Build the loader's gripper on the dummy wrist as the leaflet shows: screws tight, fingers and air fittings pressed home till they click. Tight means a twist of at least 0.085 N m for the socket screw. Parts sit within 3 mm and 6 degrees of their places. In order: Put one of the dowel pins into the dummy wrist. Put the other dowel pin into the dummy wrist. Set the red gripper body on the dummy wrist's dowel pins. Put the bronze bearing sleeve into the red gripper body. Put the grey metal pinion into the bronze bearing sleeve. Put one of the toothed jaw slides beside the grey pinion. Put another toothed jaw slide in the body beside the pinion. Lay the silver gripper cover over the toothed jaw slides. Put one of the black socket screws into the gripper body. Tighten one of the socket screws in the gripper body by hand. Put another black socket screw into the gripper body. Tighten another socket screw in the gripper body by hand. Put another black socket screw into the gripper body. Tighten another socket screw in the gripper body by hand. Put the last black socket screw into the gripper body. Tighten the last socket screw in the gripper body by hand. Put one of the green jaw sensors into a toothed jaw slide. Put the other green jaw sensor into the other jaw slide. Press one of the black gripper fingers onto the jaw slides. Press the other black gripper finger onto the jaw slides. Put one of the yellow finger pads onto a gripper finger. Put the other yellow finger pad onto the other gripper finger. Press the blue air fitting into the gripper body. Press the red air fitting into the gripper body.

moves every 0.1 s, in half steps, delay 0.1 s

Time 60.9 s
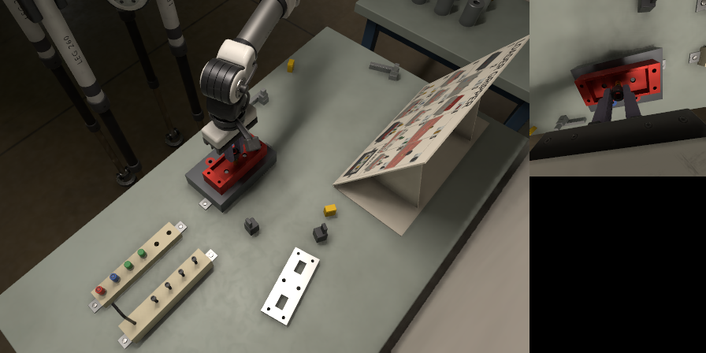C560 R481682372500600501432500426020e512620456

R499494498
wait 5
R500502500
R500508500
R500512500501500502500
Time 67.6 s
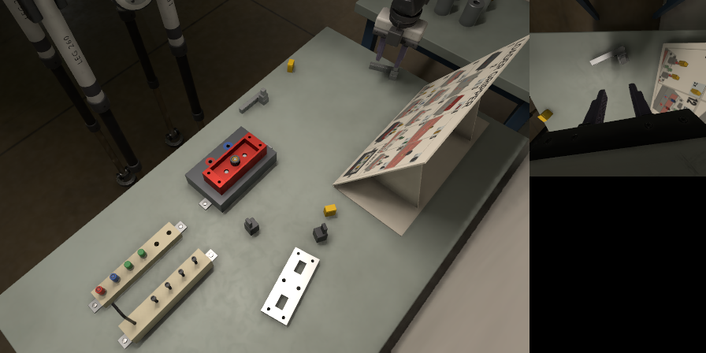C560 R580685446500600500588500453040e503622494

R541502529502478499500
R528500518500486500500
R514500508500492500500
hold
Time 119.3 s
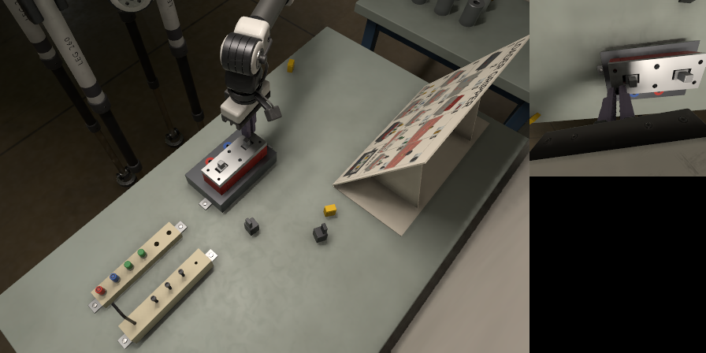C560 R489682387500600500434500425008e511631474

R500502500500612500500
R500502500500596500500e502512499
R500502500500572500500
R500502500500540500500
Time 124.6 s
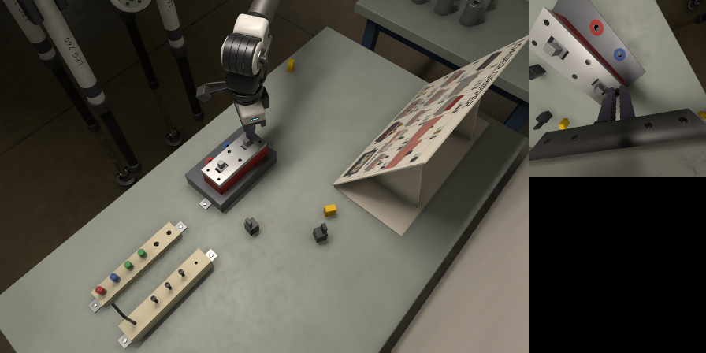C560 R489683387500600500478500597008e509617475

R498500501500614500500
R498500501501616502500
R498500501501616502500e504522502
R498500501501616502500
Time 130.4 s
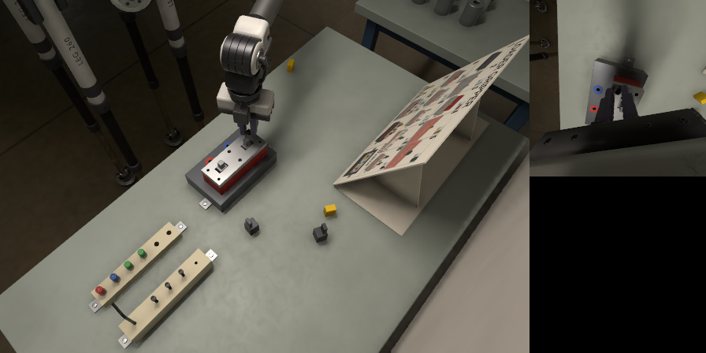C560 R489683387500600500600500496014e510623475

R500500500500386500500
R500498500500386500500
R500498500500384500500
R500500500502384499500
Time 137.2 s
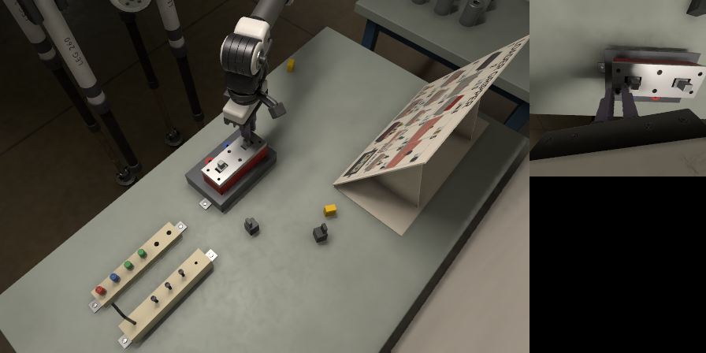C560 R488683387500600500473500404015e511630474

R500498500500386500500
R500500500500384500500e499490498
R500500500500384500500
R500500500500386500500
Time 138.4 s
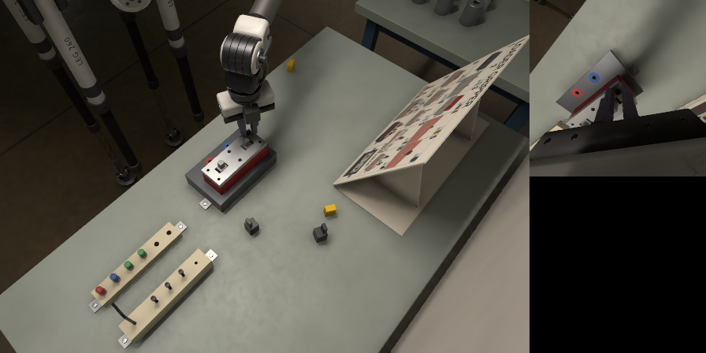C560 R488683387500600500590500544015e510623475

R500500500500386500500
R500500500500384500500
R500500500500384500500
R501500502502386499500
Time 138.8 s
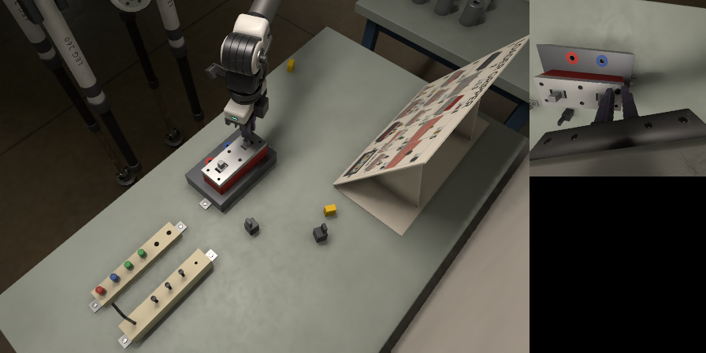C560 R488683387500600500531500595015e510620475

R500500500500390500500
R500500500500404500500e497486499
R500500500500426500500
R500500500500458500500
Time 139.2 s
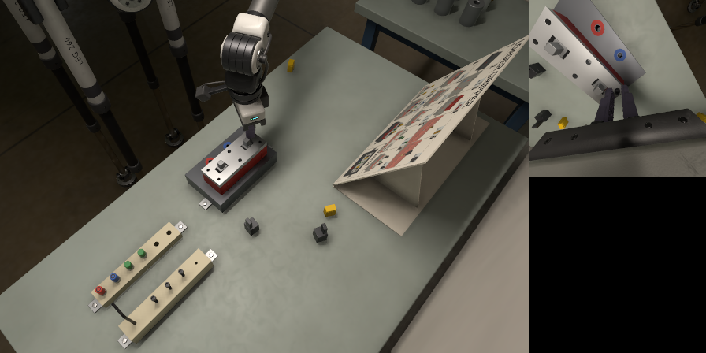C560 R488683387500600500456500590015e509615475

hold
hold
R500500500500502500486
hold
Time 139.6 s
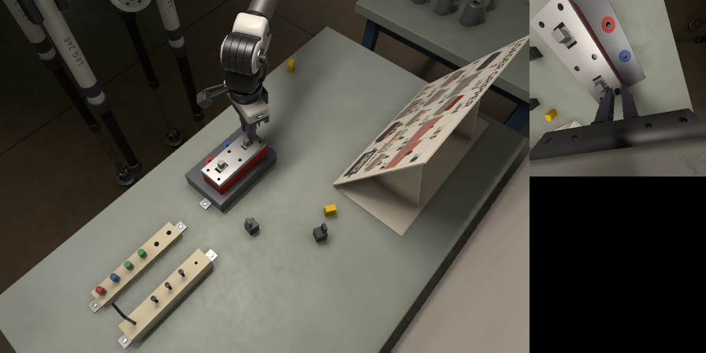C560 R488683387500600500450500587015e509615475

hold
hold
hold
hold
R501500502500504500500
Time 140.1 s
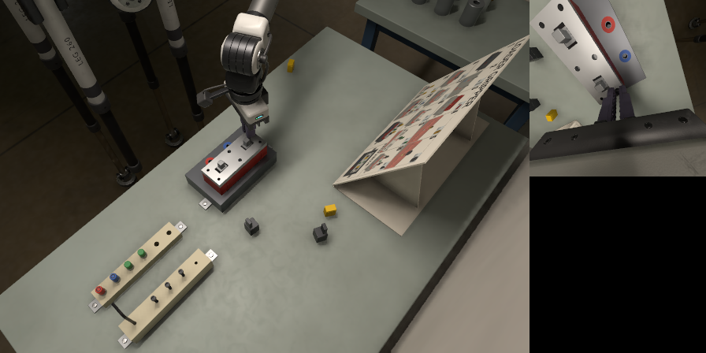C560 R488683387500600500451500587008e509615475

R501500502500524500500
R500500500500550500500
R500500500500580500500
R500500500500602500500e503520498
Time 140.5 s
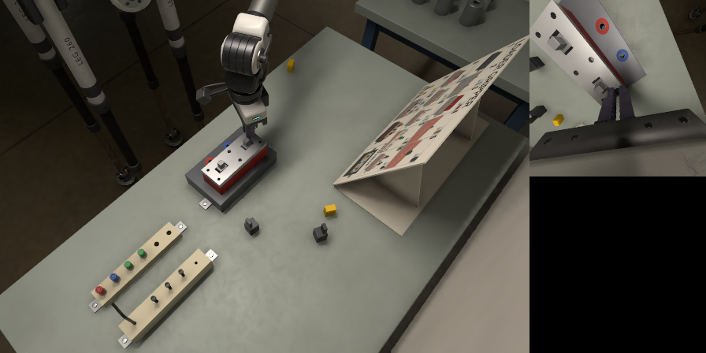C560 R489683387500600500472500596008e509616475

R500500500500612500500
R500500500500614500500
R498500501500614500500e503520501
R498500501500614500500
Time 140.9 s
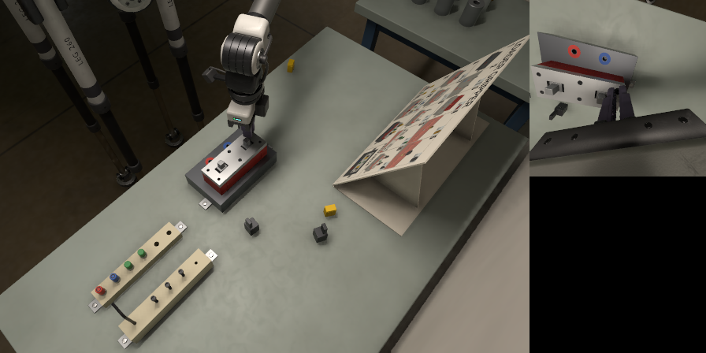C560 R489683387500600500538500593008e510619475

R498500501500616500500
R498500501500616500500
R498500501501616502500e503518501
R498500501501614502500
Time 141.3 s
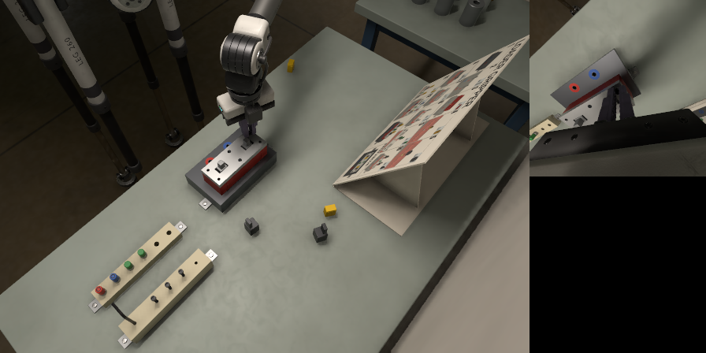C560 R489683387500600500593500537008e510622475

R498500501500614500500
R498500501500614500500
R500500500501616502500
R498500501501616502500e502516499
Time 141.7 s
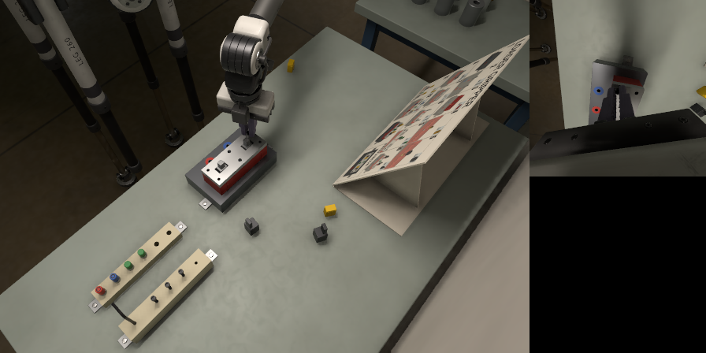C560 R489683387500600500592500460008e510625475

R500500500501616502500
R500500500500614500500
R500500500500614500500
R500500500500614500500e501514502
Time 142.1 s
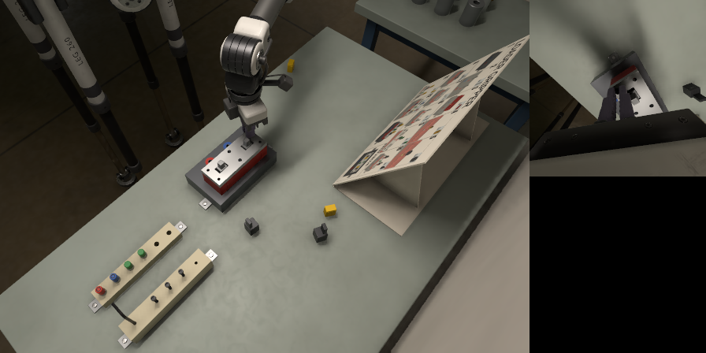C560 R489683387500600500526500403008e511628474

R500500500501616502500
R500498500501616502500
R500498500501614502500
R500498500498614501500
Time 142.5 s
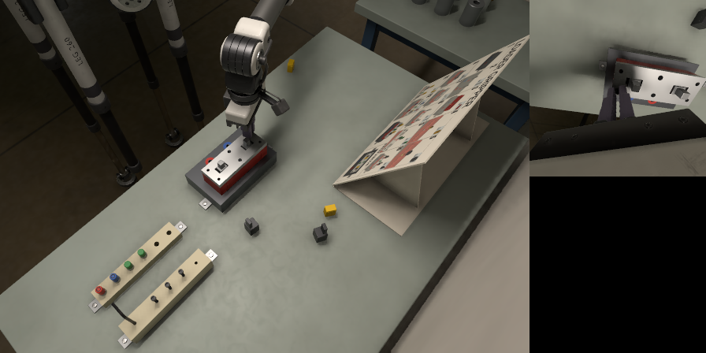C560 R489683387500600500448500414008e511630474

R500498500498614501500e500514500
R500498500500612500500
R500498500500596500500
R500498500500574500500
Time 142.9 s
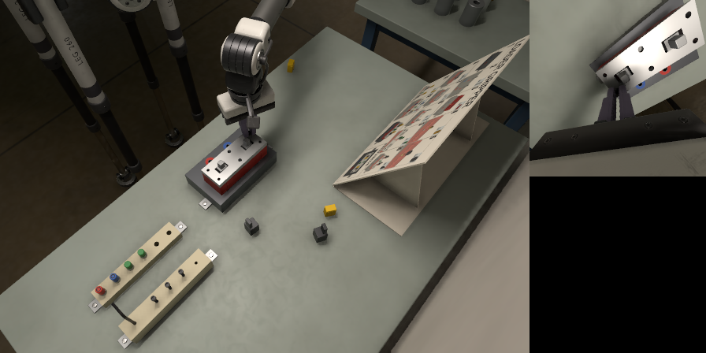C560 R489683387500600500403500475008e511632474

R500498500500542500500
hold
hold
hold
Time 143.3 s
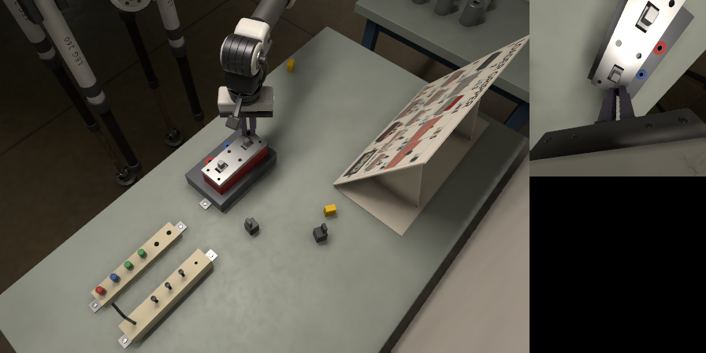C560 R489683387500600500400500501008e511632474

R500498500500500500510
R500498500500500500507
hold
hold
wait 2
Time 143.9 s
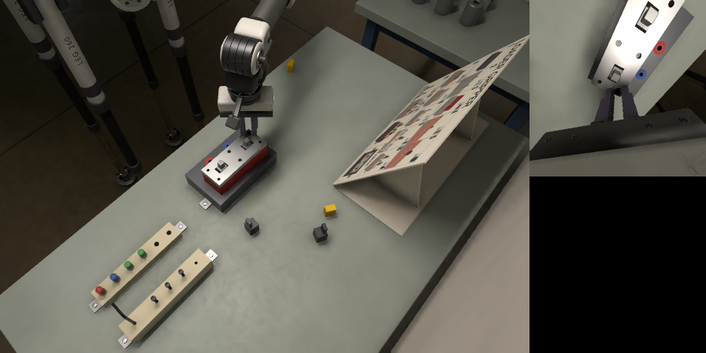C560 R489683387500600500400500501015e511632474

R498502501500486500500
R498500501500462500500
R500500500500434500500
R500500500500408500500e500500500
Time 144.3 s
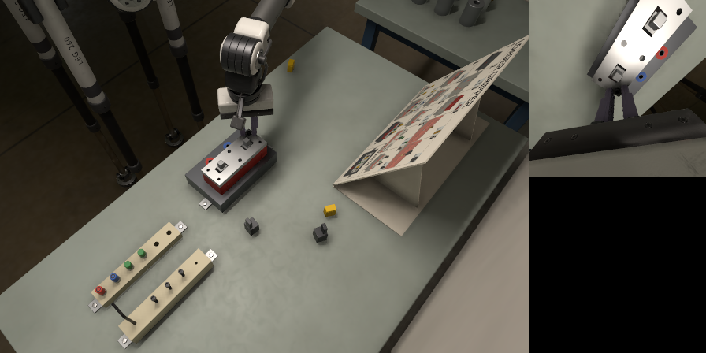C560 R488683387500600500401500484015e511632474

R500500500500392500500
R500500500500386500500
R500500500500386500500
R500500500500386500500
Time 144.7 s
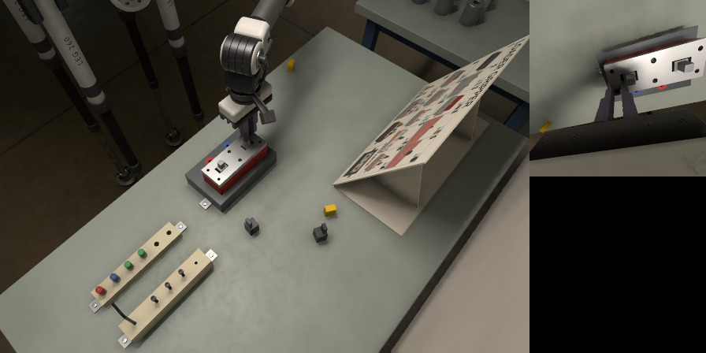C560 R488683387500600500438500422015e511631474

R500500500500386500500
R500500500502384499500
R500500500500384500500e499494498
R500500500500386500500
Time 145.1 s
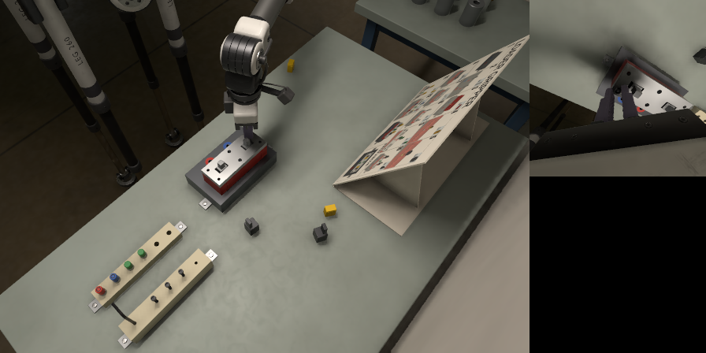C560 R488683387500600500523500403015e511628474

R500500500500386500500
R500500500500384500500
R500500500500384500500
R500500500500386500500
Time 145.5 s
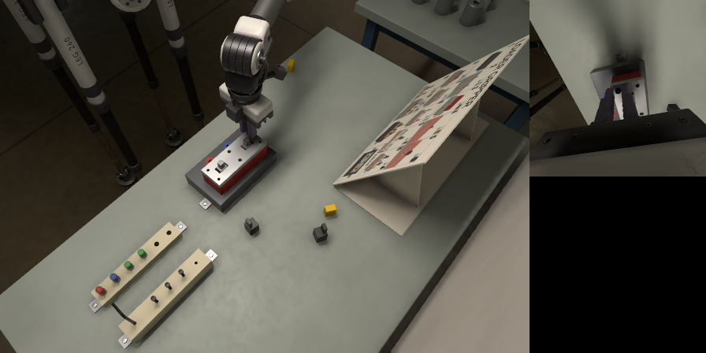C560 R488683387500600500580500440015e510627475

R500500500502386499500e500490500
R501500502502386499500
R501500502500384500500
R500500500499384498500
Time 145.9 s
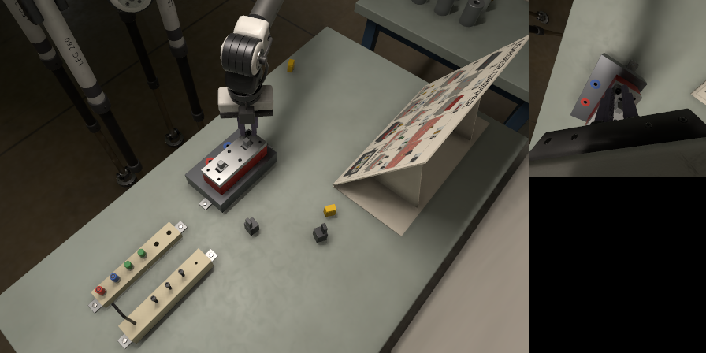C560 R489683387500600500597500525015e510624475

R500500500500386500500
R500500500502386499500e499484498
R502500499500384500500
R500500500500384500500
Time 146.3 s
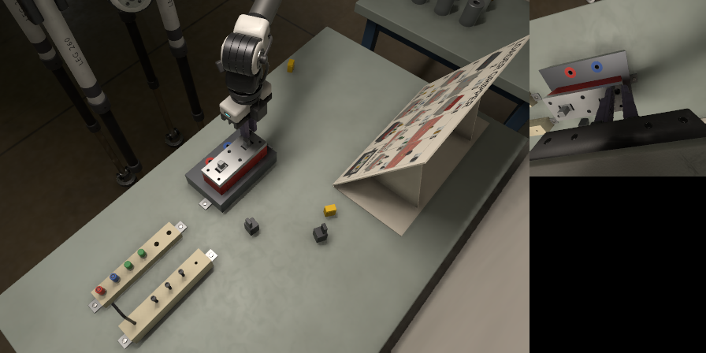C560 R488683387500600500549500587015e510620475

R500498500500386500500
R500498500502386499500e499484498
R500500500502396499500
R500500500500414500500
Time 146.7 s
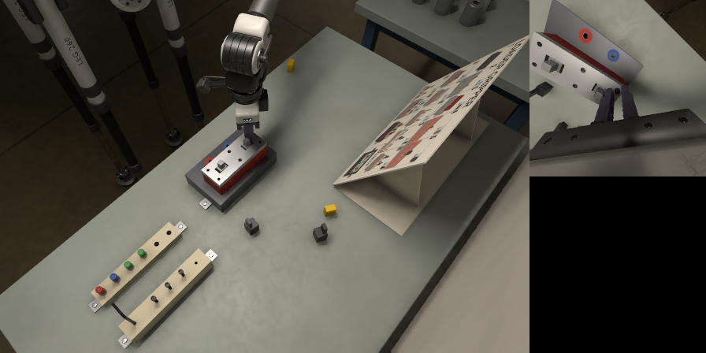C560 R488682387500600500482500598015e509617475

R500500500500444500500
R500500500500474500500
hold
hold
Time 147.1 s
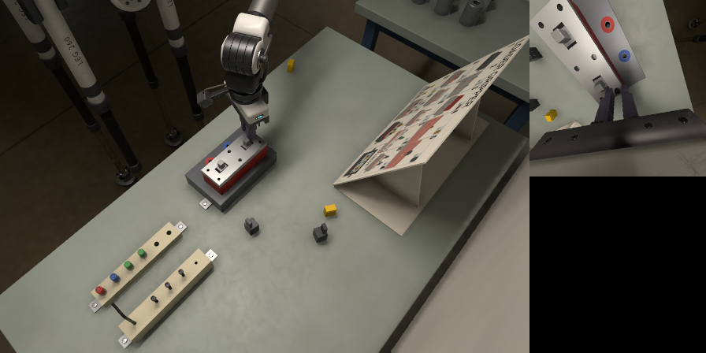C560 R488683387500600500451500587015e509615475

R500500500500500500485
hold
hold
hold
hold
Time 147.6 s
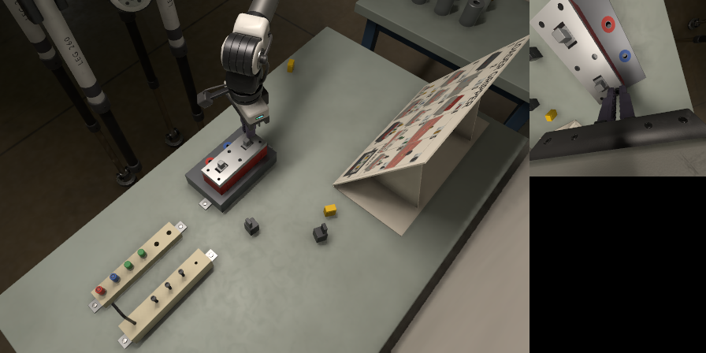C560 R489683387500600500451500587008e509615475

hold
R500500500500514500500
R500500500500536500500
R500500500500566500500
R500500500500592500500
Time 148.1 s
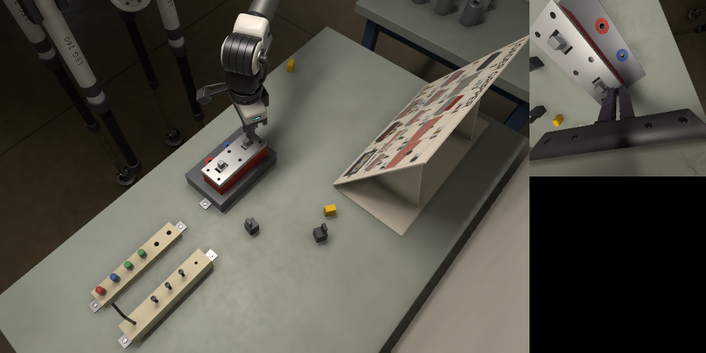C560 R489683387500600500465500594008e509616475

R498500501500610500500e503520501
R498500501500616500500
R498500501500616500500
R498500501500616500500
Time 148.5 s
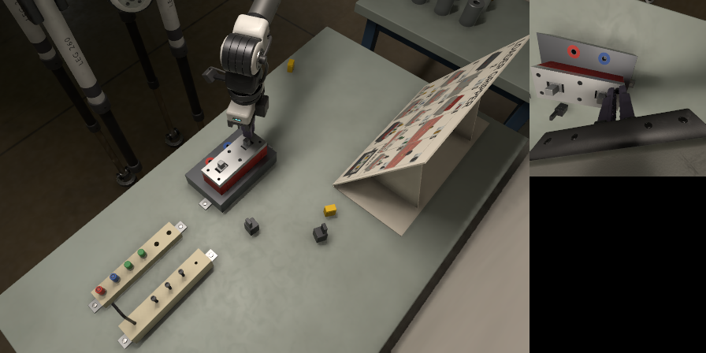C560 R489683387500600500539500592008e510619475

R498500501501616502500e504522502
R498500501501616502500
R498500501501616502500
R499500503501616502500
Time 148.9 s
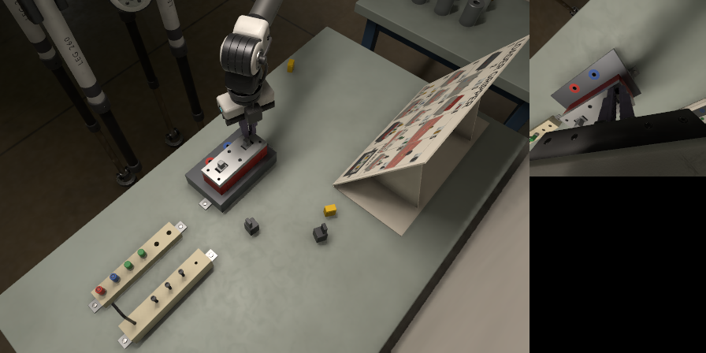C560 R489683387500600500596500526008e510623474

R499500503501616502500
R499500503501616502500e502522503
R499500503501616502500
R499500503501616502500
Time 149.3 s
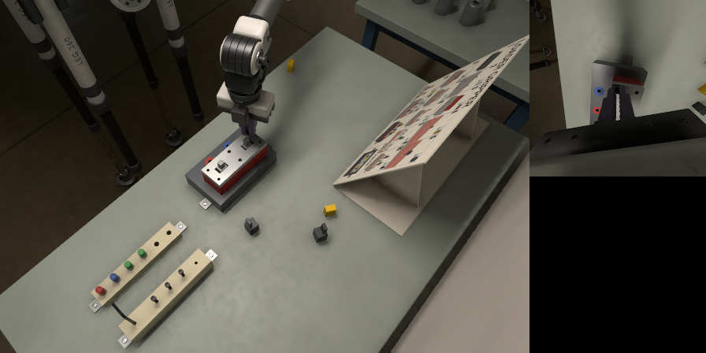C560 R489683387500600500590500457008e510626475

R499500503501616502500
R501500502501616502500
R501500502500616500500
R500500500500616500500
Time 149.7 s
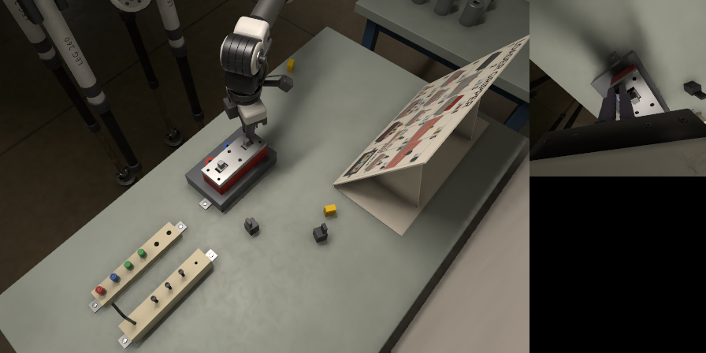C560 R488683387500600500532500405008e511628475

R500500500500606500500e501514497
R500500500500586500500
R500500500500558500500
R500500500500528500500
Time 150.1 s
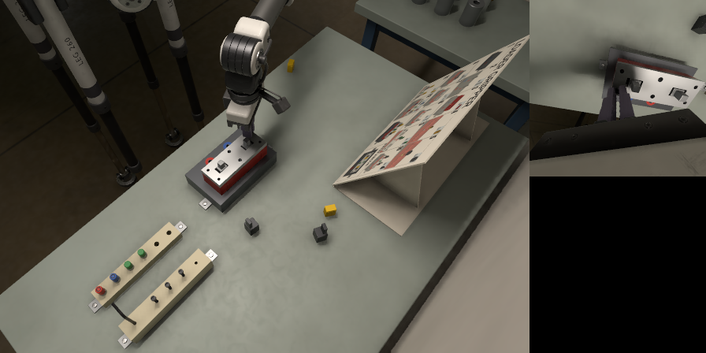C560 R489683387500600500466500406008e511630474

hold
hold
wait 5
R500502500500508500500
R500502500500516500500
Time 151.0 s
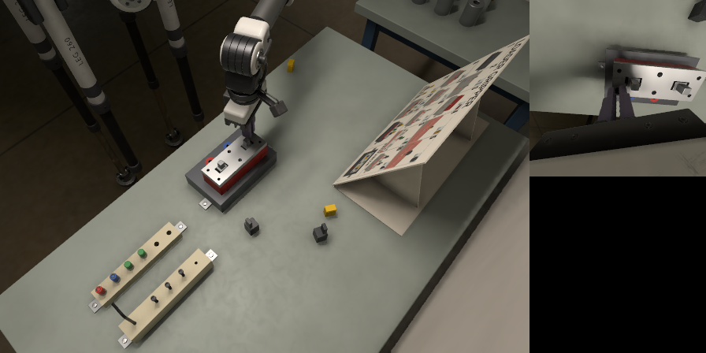C560 R489683387500600500458500409008e511631474

R500502500500520500500
R500502500500520500500
R500502500500520500500
R500502500500522500500
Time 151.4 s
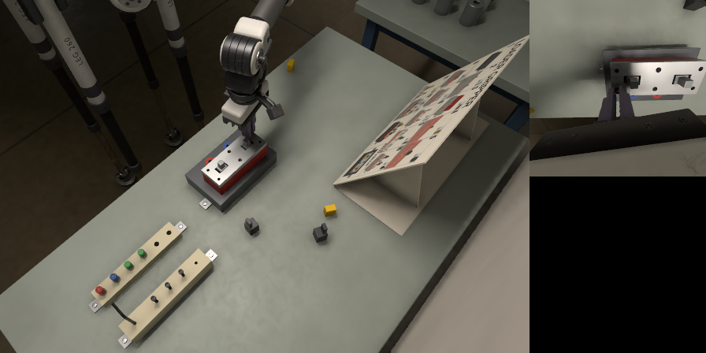C560 R489683387500600500447500415008e511631474

R500502500500522500500
R500502500500520500500
R500502500500514500500
R500502500500510500500
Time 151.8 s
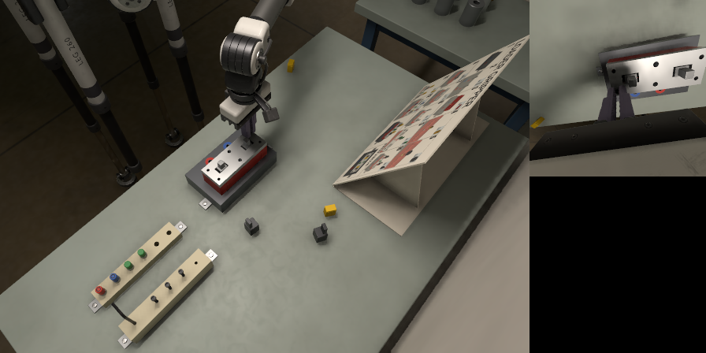C560 R489683387500600500436500423008e511631475

R500502500501508502500
R500502500501508502500
R500502500500508500500
R500502500500508500500
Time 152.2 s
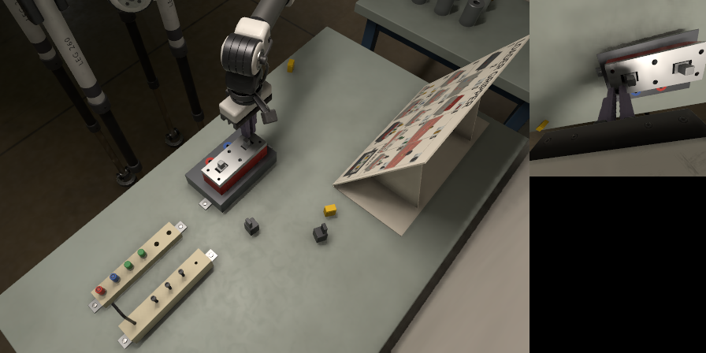C560 R489683387500600500432500427008e511631474

R500502500500508500500
R500502500500508500500
R500502500500508500500
R500502500500508500500
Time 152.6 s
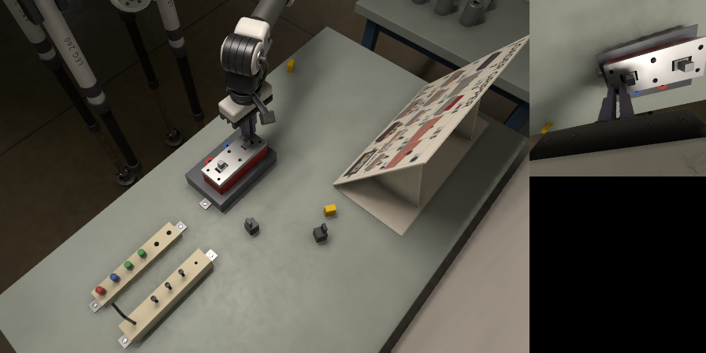C560 R489683387500600500429500430008e511631474

R500502500500508500500
R500500500500508500500
R500500500500506500500
R500500500500508500500
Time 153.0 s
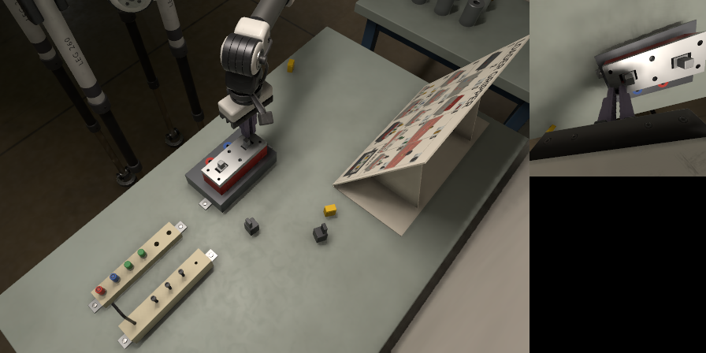C560 R489683387500600500425500433008e511631474

R500500500500508500500
R500500500500508500500
R500500500500508500500
R500500500500498500500
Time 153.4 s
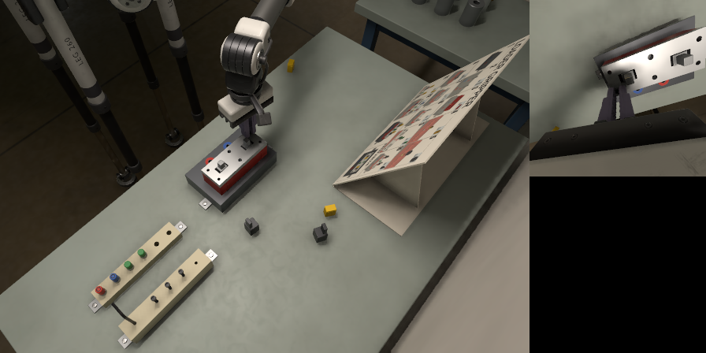C560 R489683387500600500423500437008e511631474

hold
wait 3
R500500500500500500510
R500500500500500500507
hold
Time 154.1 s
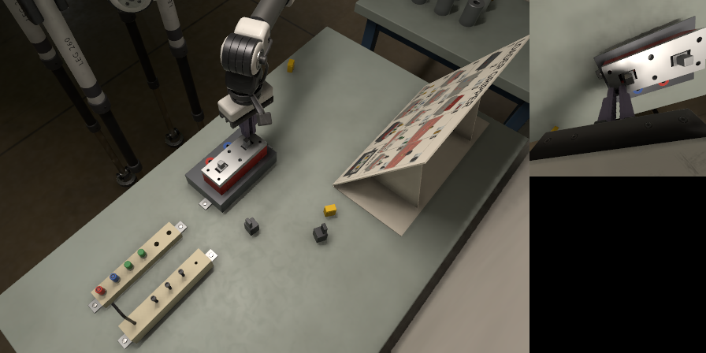C560 R489683387500600500424500435008e511631474

hold
hold
hold
hold
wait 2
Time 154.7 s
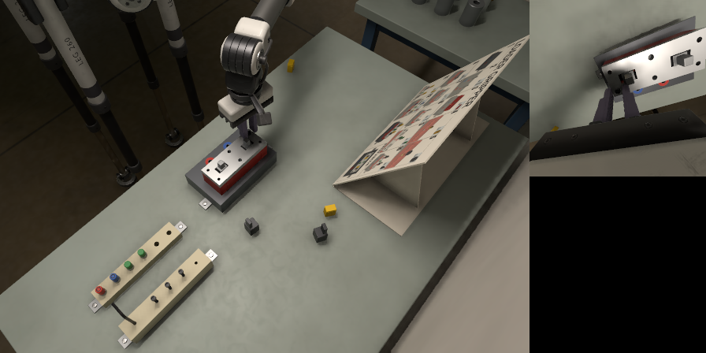C560 R489683387500600500424500435018e511631474

hold
hold
R500486500
R498472497500498500511
R494466487500490500500
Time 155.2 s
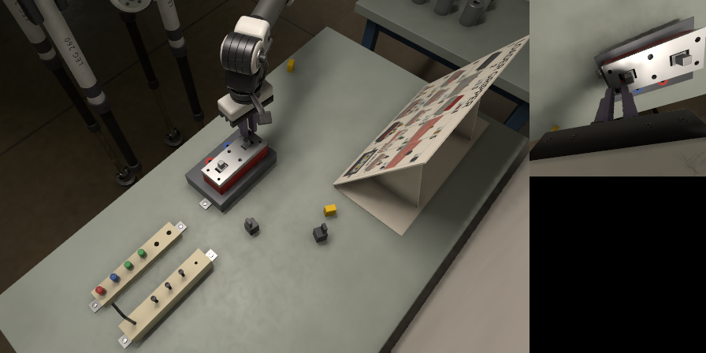C560 R489681387500600500424500435015e511631474

R490470476500480500500
R483474457500466500500
R477472439500452500500
R469470423500440500500
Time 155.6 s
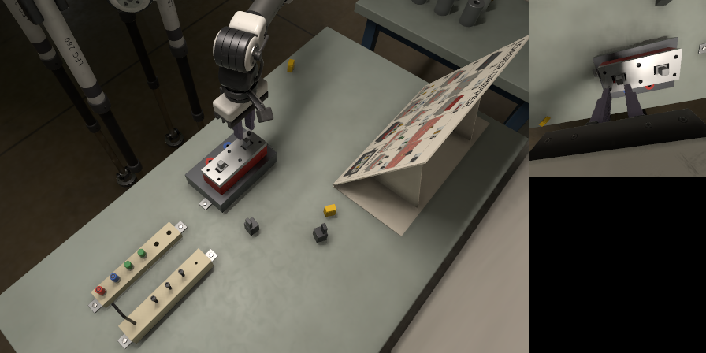C560 R486675381500600500436500423026e512627469

R465468416500432500500
R464468412500430500500
R464470412499428498500
R464478412499428498500
